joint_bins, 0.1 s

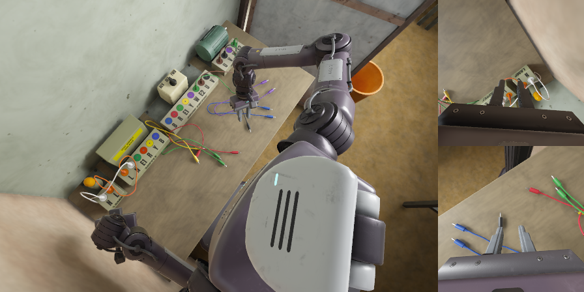R joints 33 69 -67 90 -72 1 133, 284 -354 916, -32 26 -91, 51 86 6, 30. L joints -17 1 2 129 9 -100 -54, 387 248 1050, 21 0 -98, 68 71 15, 24. Torso joints 927. Base. Camera 173 60 1939, 11 -23 -97, -80 -59 5

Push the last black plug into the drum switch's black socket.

129 124 127 115 125 130 123 69 128 128 128 128 128 128 128 55 128 128 128 128
